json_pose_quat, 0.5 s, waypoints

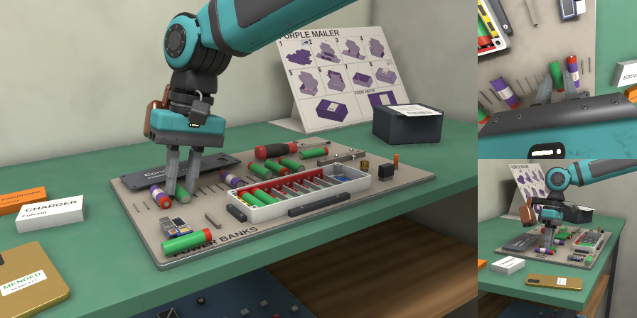R 555 238 878, 1 23 -97, 4 97 23, 22. Camera 25 431 1106, 82 -47 -32, -51 -86 -5
{"arm": {"position": [0.555, 0.238, 0.878], "rotation": [0.000, 0.023, 0.993, 0.117], "gripper": 0.022}}

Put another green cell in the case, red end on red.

{"arm": {"position": [0.555, 0.238, 0.891], "gripper": 0.000}}
